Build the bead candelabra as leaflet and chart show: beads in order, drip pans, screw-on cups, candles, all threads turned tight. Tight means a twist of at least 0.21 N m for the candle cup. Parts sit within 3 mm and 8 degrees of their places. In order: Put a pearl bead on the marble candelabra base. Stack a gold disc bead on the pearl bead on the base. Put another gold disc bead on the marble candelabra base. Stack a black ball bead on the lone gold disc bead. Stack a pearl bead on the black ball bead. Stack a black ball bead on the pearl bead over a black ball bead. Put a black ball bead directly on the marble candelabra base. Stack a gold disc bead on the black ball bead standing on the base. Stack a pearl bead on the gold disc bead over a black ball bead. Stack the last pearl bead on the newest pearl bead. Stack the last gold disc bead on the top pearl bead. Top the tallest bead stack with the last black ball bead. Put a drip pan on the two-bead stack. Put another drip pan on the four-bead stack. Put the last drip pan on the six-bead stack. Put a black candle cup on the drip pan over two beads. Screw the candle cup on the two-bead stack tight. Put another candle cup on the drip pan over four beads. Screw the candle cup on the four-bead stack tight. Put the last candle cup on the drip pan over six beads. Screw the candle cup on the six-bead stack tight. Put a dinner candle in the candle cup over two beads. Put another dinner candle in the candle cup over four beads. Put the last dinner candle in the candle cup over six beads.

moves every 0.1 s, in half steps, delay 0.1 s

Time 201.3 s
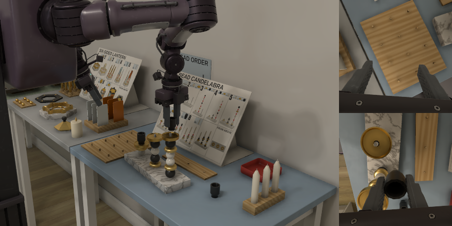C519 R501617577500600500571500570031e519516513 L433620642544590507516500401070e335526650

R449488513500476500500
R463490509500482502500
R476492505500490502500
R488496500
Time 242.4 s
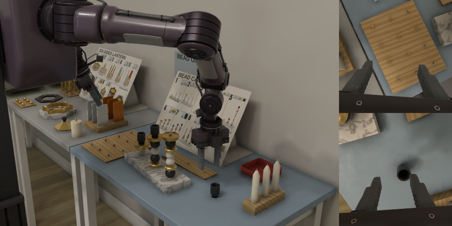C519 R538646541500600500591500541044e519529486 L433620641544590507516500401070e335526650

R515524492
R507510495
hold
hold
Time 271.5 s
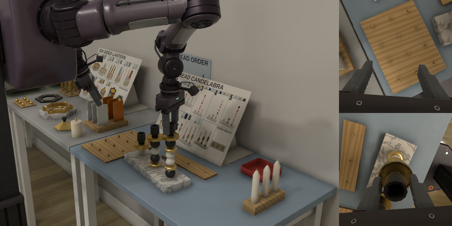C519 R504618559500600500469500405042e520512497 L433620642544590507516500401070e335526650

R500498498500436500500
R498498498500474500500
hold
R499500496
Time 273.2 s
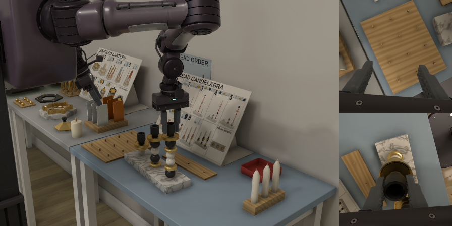C519 R504618559500600500402500482031e520517494 L433620642544590507516500401070e335526650

R499500496500606500500
R499500496500606500500
R499500496500606500500e500510500 Le504502503
R499500496500606500500
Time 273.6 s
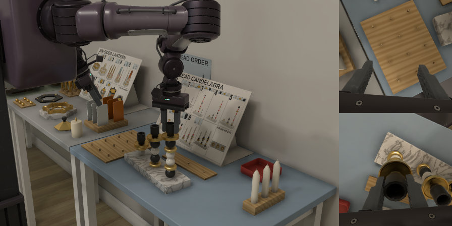C519 R504618559500600500419500559031e520520493 L433620642544590507516500401070e335526650

R499500496500606500500
R499500496500606500500
R499500496500606500500e500510502
R499500496500606500500
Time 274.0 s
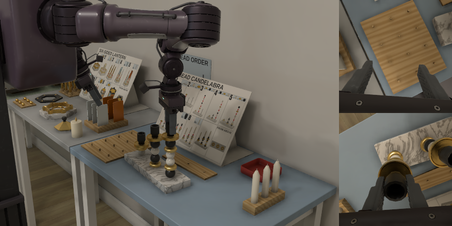C519 R504618559500600500488500599031e520523492 L433620642544590507516500401070e335526650

R499500496500606500500
R499500496500606500500e501494508
R499500496500606500500
R499500496500606500500e501502504
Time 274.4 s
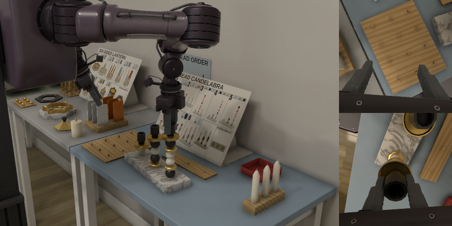C519 R504618559500600500564500577031e520524492 L433620642544590507516500401070e335526650

R499500496500606500500
R499500496500606500500e501494508
R499500496500606500500
R499500496500606500500e501502504
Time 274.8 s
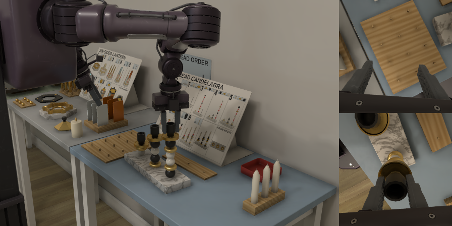C519 R504618559500600500600500495031e520524492 L433620642544590507516500401070e335526650

R499500496500606500500e501498506
R499500496500606500500e501492508
R499500496500606500500
R499500496500598500511
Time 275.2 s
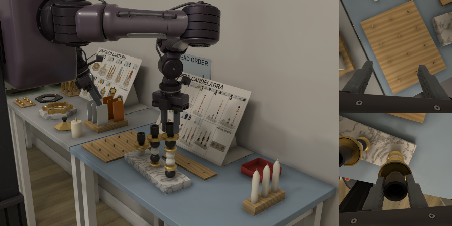C519 R504618559500600500572500431031e520523492 L433620642544590507516500401070e335525650

R499500496500564500500
R499498496500526500500
R500498498500506500500
hold
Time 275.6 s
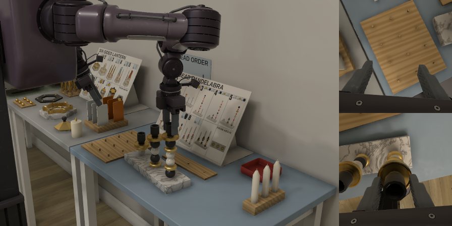C519 R504618559500600500548500412042e520525492 L433620642544590507516500401070e335525650

R498500498500500500500
R498500498
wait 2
R500498498500454500500e501488508
R500498498500408500500
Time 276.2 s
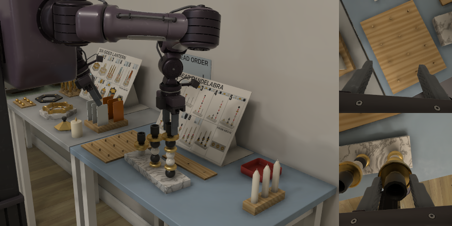C519 R504618559500600499561499420042e520524492 L433620642544590507516500401070e335525650

R498498498500396500500
R498500496500396500500e501488506
R500498498500394500500
R500498498500394500500
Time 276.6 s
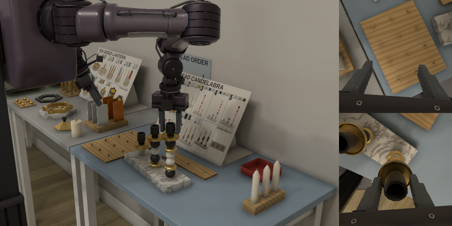C519 R504618559500600500599499489042e520521493 L433620642544590507516500401070e335526650

R500500498500394500500e501484506
R500500498500394500500
R500498498500394500500
R498498496500394500500e499486508
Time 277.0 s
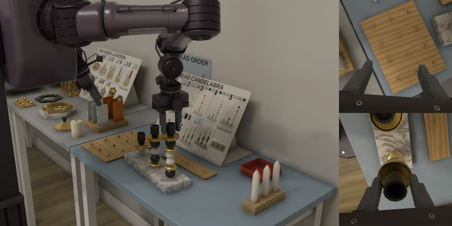C519 R504618559501600500576500565042e520518494 L433620642544590507516500401070e335526650

R498498496500394500500
R500498498500394500500
R500500498500394500500e499482510
R500500498500394500500
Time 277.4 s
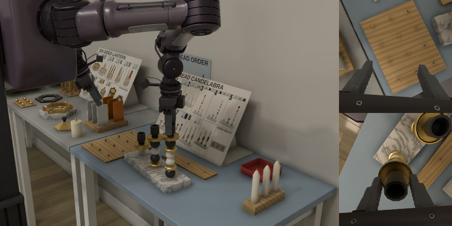C519 R504618559500600500504500600042e520515496 L433620642544590507516500401070e335526650

R500498498500394500500
R498498498500394500500
R498498498500394500500
R500500498500396500500e500498502
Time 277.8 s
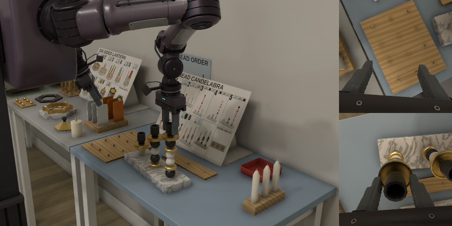C519 R504618559500600500429500571042e520512497 L433620642544590507516500401070e335525650

R499500496500396502500
R499500496500394502500e501506496
R500498498500394500500
R499500496500394500500
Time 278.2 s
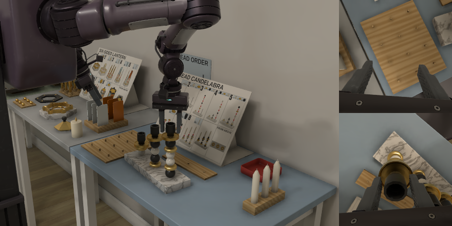C519 R504618559500600500400500498042e520512497 L433620642544590507516500401070e335525650

R498498498500394500500e500502502
R498498498500394500500
R500500498500394500500
R500498498500394500500e502506498
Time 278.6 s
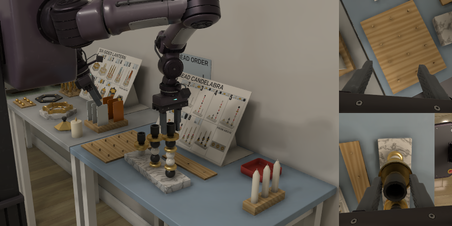C519 R504618559500600500434500425042e520511498 L433620642544590507516500401070e335526650

R500498498500394502500
R499500496500402502481
R500500498500436500500
R498498498500474500500
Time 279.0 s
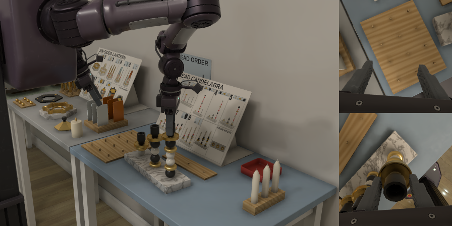C519 R504618559500600499495499400042e520511497 L433620642544590507516500401070e335526650

R498498498500492500500
hold
hold
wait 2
R499500496500544500500
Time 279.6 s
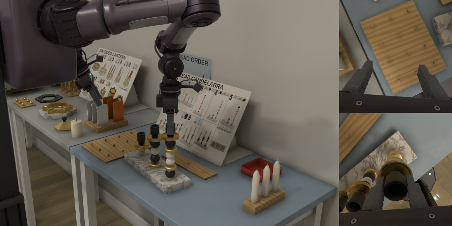C519 R504618559500600499499499400031e520511498 L433620642544590507516500401070e335526650

R499500496500588500500
R499500496500600498500
R499500496500600498500e502512498
R499500496500600500500
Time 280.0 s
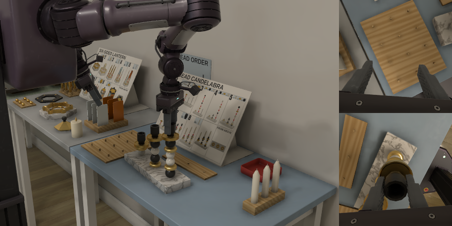C519 R504618559500600500441500419031e520514496 L433620642544590507516500401070e335526650

R499500496500600500500
R499500496500600500500
R499500496500600500500e500512502
R499500496500600500500
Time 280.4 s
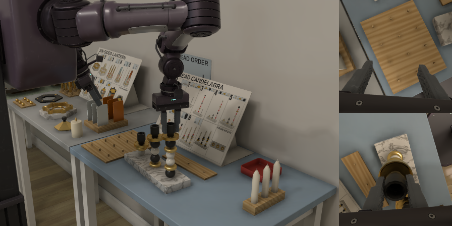C519 R504618559500600500401500484031e520518494 L433620642544590507516500401070e335525650

R499500496500600498500
R499500496500600498500
R499500496500600500500
R499500496500600500500e502510500
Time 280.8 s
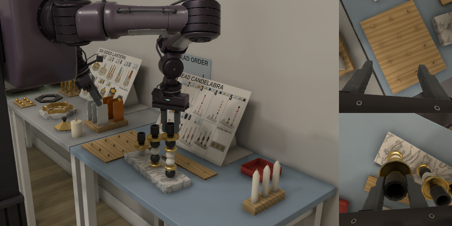C519 R504618559500600500424500565031e520521493 L433620642544590507516500401070e335525650

R499500496500602500500 Le502506500
R499500496500602500500
R498500496500600500500
R498500496500600500500e500508502
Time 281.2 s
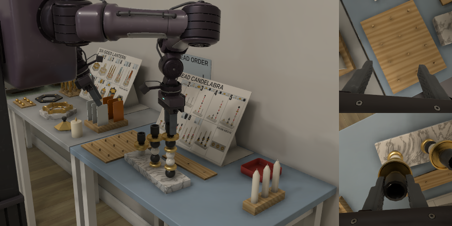C519 R504618559500600500482500598031e520524492 L433620642544590507516500401070e335526650

R498500496500600500490
R498500496500600500500e501494508
R498500496500600500500
R499500496500600500500e501500504
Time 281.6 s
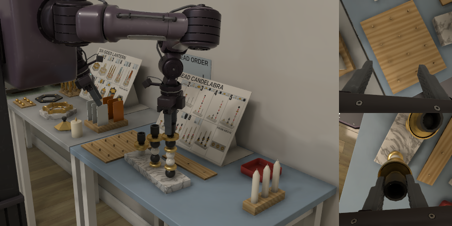C519 R504618559500600500555500583031e520524492 L433620642544590507516500401070e334526650

R499500496500600500500
R500500498500600500500e501496508
R500500498500600500500
R500500498500602500500e501504504
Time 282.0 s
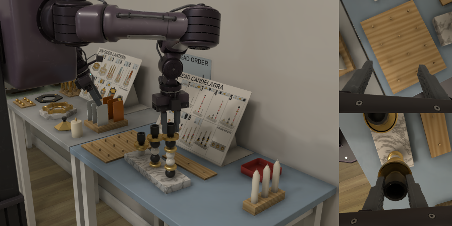C519 R504618559500600500598500521031e520524492 L433620642544590507516500401070e335526650

R500500498500600500500
R500500498500590500500e501492508
R500500498500578498500
R500500498500572498500e501500506
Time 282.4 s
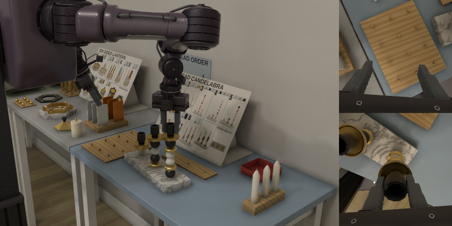C519 R504618559500600500589500453032e520523493 L433620642544590507516500401070e335526650

R500500498500572498500
R500500500502570498500
R502500498500566498500
R502500500500542498500
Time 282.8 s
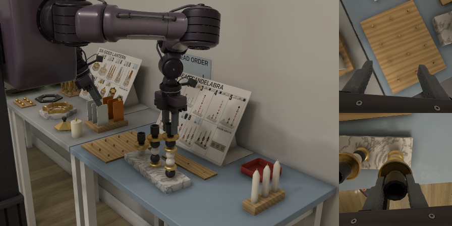C519 R503618559500600500553500415031e520525492 L433620642544590507516500401070e335526650

hold
hold
hold
R499500496500508500500
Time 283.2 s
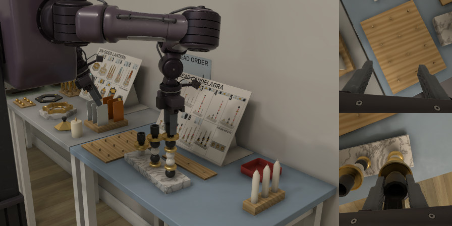C519 R504618559500600500542500409031e520525492 L433620642544590507516500401070e335526650

R500500498500516500511e500512498
R498500498500514500500e496542497
R500500498500510498500e493556493
hold
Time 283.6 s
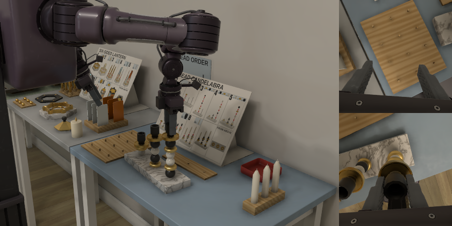C519 R504618559500600500535500406042e519533490 L433620642544590507516500401070e335526650

R500500498500502500500
R500498498
hold
hold
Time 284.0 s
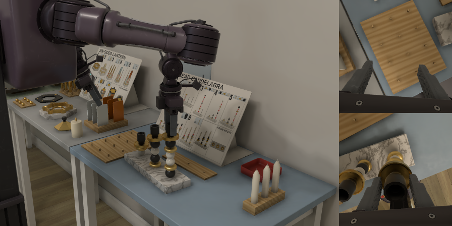C519 R504618559500600500533500406042e519533490 L433620642544590507516500401070e335526650

hold
R498498498500458500500e505470509
R498498498500414500500e508446515
R500498498500402500500e506452513
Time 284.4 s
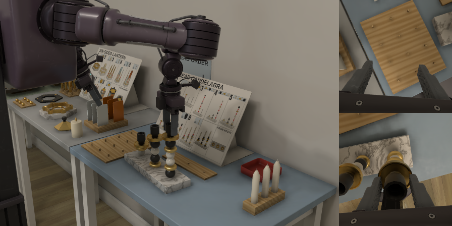C519 R504618559500600500569499427042e520527492 L433620642544590507516500401070e335526650

R500500498500402500500
R500498498500400500500
R498498496500400500500e501486504
R498500496500400500500
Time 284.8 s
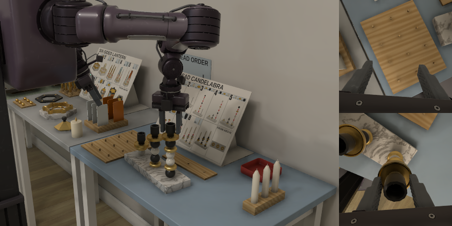C519 R504618559501600500599499485042e520523493 L433620642544590507516500401070e334526650

R500500498500406500481
R500498498500440500500
R500498498500476500500
hold
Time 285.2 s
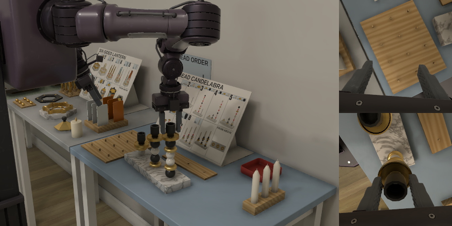C519 R504618559500600500595500532032e520522493 L433620642544590507516500401070e334526650

hold
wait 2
R500500498500522500490
R500500498500546500500
R499500496500556500500e500502502
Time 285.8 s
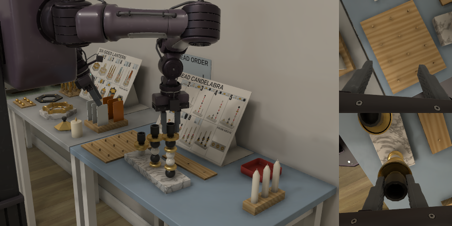C519 R504618559500600500598500522032e520523493 L433620642544590507516500401070e334526650

R499500496500554500500
R499500496500534500500
hold
hold
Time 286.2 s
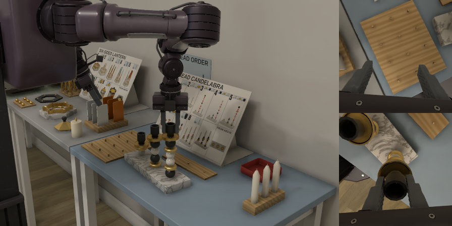C519 R504618559500600500600500492032e520523493 L433620641544590507516500401070e335526650

hold
hold
hold
R500500500500528500500
R500500500500556500500
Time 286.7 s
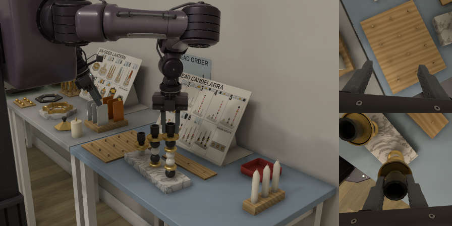C519 R504618559500600500599500483032e520524493 L433620642544590507516500401070e335526650

R500500498500568498500
R499498496500570498500
R499498496502570498500e500502500
R500500498502572498500
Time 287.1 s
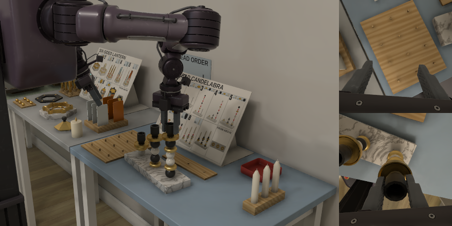C519 R504618559500600500577500437032e520525492 L433620642544590507516500401070e335526650

R500500498500570498500
R500500498500566500500
R500500498500540500500
hold
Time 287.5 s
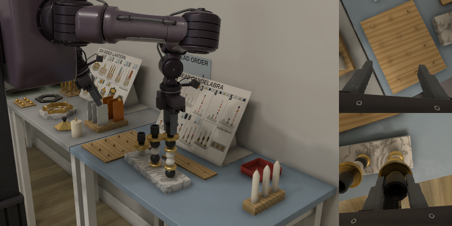C519 R504618559500600500543500410032e520527491 L433620642544590507516500401070e335526650

R499498496500504500500
hold
R499498496500502500512
hold
hold
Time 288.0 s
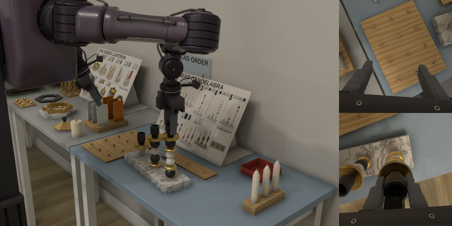C519 R504618559500600500542500409031e520527491 L433620642544590507516500401070e335526650

hold
hold
hold
R498474498e501480508
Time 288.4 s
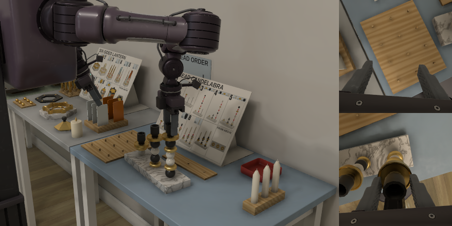C519 R504618559500600500542500409044e520527491 L433620642544590507516500401070e335526650

R501446496500498498491e502452500
R522430481503496496500e496442470
R542434462505492493500
R558470448507488489500
